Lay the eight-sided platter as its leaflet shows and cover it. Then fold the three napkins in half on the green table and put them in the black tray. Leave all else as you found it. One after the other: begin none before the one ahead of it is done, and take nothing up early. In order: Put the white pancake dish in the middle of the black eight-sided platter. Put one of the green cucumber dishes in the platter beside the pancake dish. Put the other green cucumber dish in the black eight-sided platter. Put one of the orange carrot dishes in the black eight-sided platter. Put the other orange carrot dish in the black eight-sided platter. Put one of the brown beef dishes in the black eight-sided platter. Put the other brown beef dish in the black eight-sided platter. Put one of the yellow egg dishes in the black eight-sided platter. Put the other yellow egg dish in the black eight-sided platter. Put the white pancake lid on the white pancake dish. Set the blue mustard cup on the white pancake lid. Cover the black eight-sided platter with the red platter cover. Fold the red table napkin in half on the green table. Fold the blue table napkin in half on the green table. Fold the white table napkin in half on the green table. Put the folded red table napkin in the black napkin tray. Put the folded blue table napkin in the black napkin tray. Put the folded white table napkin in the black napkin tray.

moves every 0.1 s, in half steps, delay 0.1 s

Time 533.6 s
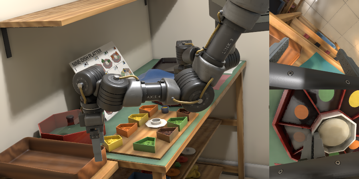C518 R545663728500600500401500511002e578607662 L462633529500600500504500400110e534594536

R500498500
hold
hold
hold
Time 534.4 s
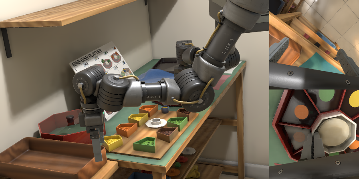C518 R545663728500600500401500511002e578607662 L462633529500600500504500400110e534594536

R500500500
hold
hold
hold
R500496500
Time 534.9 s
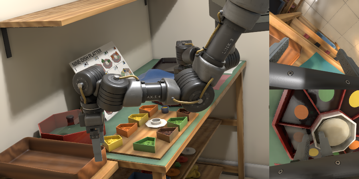C518 R545663728500600500401500511022e578607662 L462633529500600500504500400110e534594536

R500490498
R499480496
R499474490500502500500
R498474472500504500500
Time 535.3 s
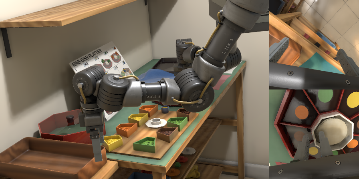C518 R545660728500600500401500511022e580607663 L462633529500600500504500400110e534594536

R495478450500506500500
R491486425500508500500
R486494405500510500500
R484498391498512500500
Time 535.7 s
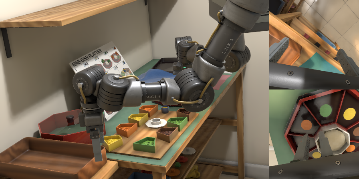C518 R543656716500600501401500516022e589606661 L462633529500600500504500400110e534594536

R484500389498512500500
R484500389498512500500
R482500390500510502500
R482500390500510502500
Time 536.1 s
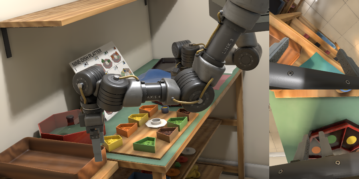C518 R540656694500600500403500524022e601604656 L462633529500600500504500400110e534594536

R482500390500512500500
R481500388498512500500
R482498390498512502500
R481498388498512502500
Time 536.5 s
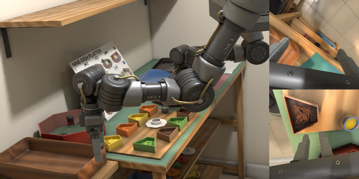C518 R536656671500600501405500532022e610601662 L462633529500600500504500400110e534594536

R482498390498512500500
R480500392498510500500
R482502393498510500500
R485502409500510500500
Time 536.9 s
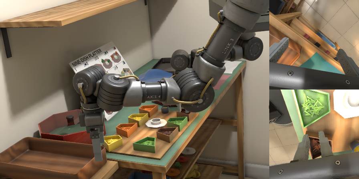C518 R533656648500600500408500539022e604601675 L462633529500600500504500400110e534594536

R487502429500508500500
R490504457
R493504479498502500500
R497502492
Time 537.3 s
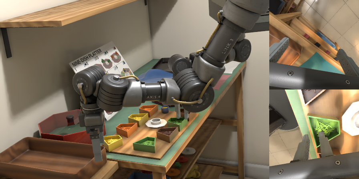C518 R531657636500600501410500544022e594603678 L462633529500600500504500400110e534594536

hold
hold
hold
hold
R500500500500500500497
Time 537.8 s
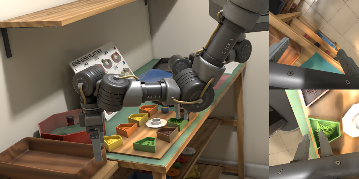C518 R531657635500600500410500544022e594603677 L462633529500600500504500400110e534594536

R502504500500500500497
R502506502
R503508504
R502510502
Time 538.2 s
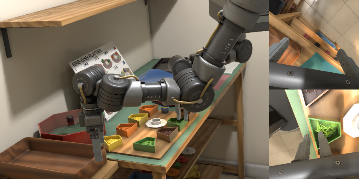C518 R531658635500600500410500544019e594603677 L462633529500600500504500400110e534594536

R502512500
R500512500
R500512500
R500510500
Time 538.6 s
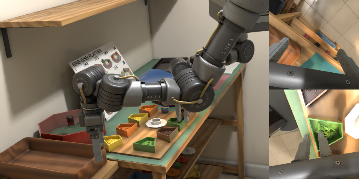C518 R531661635500600500410500544019e596603675 L462633529500600500504500400110e534594536

R500508500
R500506500
hold
hold
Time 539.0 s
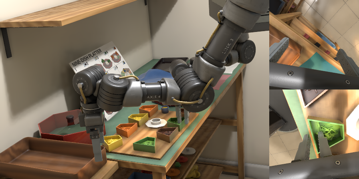C518 R532662635500600500410500544019e597603673 L462633529500600500504500400110e534594536

hold
R500500500500500500481
hold
hold
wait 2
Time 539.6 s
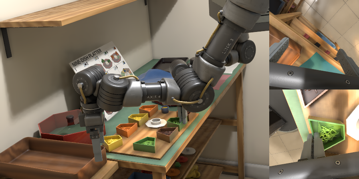C518 R532662635500600500410500544002e597603673 L462633529500600500504500400110e534594536

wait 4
Re508498497
hold
R500498500e513498492
R500494502
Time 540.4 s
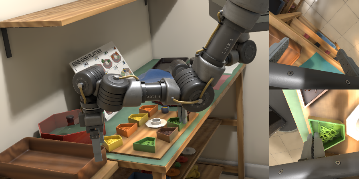C518 R531662635500600500410500544002e598603672 L462633529500600500504500400110e534594536

R500490500
R500482500
R500476502
R499472504500498500500
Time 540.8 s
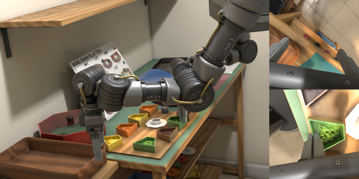C518 R532660635500600500410500544002e598603673 L462633529500600500504500400110e534594535

R494474513500494500500
R486478528500488500500
R476486546500480500500
R469492561500472500500
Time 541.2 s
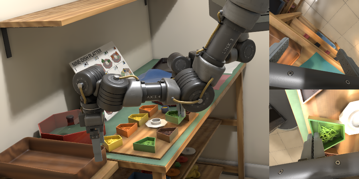C518 R530655638500600500408500540002e597603675 L462633529500600500504500400110e534594535

R463496576500468500500
R460500583502466502500
R458500583502464502500
R458500585502464502500
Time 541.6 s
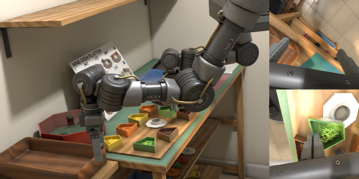C518 R523654653500600499402500520002e598604667 L462633529500600500504500400110e534594535

R460500585502464500500
R458500583502464500500
R456498583502464500500
R458498583502464500500
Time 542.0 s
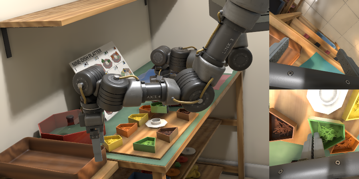C518 R515654670500600500400500494002e591606661 L462633529500600500504500400110e534594535

R460500585500464500500
R460500585500464500500
R464498584500464502500
R472498581502464502500
